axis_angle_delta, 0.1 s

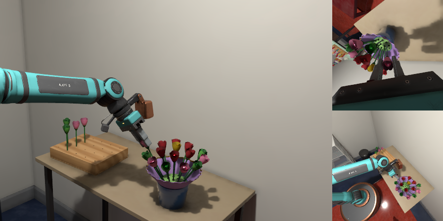R 518 -284 218, 18 -58 -79, 51 75 -43, 25. Base. Camera -539 -761 735, 88 34 -32, 38 -93 6

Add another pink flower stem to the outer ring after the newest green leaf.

position: 0.1 -1.3 -2.2; rotation: -0.50 -0.84 0.20 0.1; gripper: 2.3
base: 0.0 0.0 0.0
